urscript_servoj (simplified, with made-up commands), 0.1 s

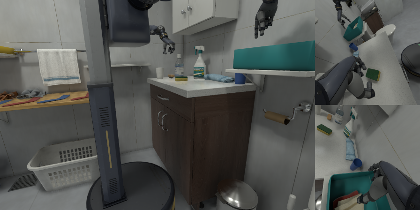R joints 74 51 -57 82 89 -73 -20, 621 -269 1121, 0 0 -100, 68 73 0, 60, tips 15 -4 125, 15 98 125, 6 43 75, -10 41 66, -21 39 59. L joints 96 81 -99 108 120 -64 -57, 439 325 1063, 1 0 -100, -25 97 0, 24, tips 17 -20 106, 16 -75 108, 6 -43 74, -10 -40 66, -22 -39 59. Torso joints 771. Base. Camera -162 -812 1000, 38 89 -26, 91 -41 -3
right: servoj([1.2923, 0.8868, -0.9959, 1.4361, 1.5596, -1.2812, -0.3538])
right: rq_move(97)
right: set_thumb([0.015, -0.004, 0.125])
right: set_index([0.015, 0.098, 0.125])
right: set_middle([0.006, 0.043, 0.075])
right: set_ring([-0.010, 0.041, 0.066])
right: set_little([-0.021, 0.039, 0.059])
left: servoj([1.6797, 1.4197, -1.7345, 1.8780, 2.1014, -1.1103, -1.0006])
left: rq_move(190)
left: set_thumb([0.017, -0.020, 0.106])
left: set_index([0.016, -0.075, 0.108])
left: set_middle([0.006, -0.043, 0.074])
left: set_ring([-0.010, -0.040, 0.066])
left: set_little([-0.022, -0.039, 0.059])
set_torso([0.771])
set_base([0.000, 0.000, 0.0000])

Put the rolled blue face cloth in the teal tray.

right: servoj([1.3044, 0.8373, -1.0324, 1.5026, 1.4167, -1.2352, -0.0975])
right: rq_move(92)
right: set_thumb([0.014, -0.005, 0.125])
right: set_index([0.015, 0.099, 0.125])
right: set_middle([0.006, 0.044, 0.074])
left: servoj([1.6794, 1.4195, -1.7345, 1.8768, 2.1022, -1.1104, -1.0018])
left: rq_move(189)
left: set_thumb([0.017, -0.020, 0.107])
left: set_middle([0.006, -0.043, 0.075])
left: set_little([-0.021, -0.039, 0.059])
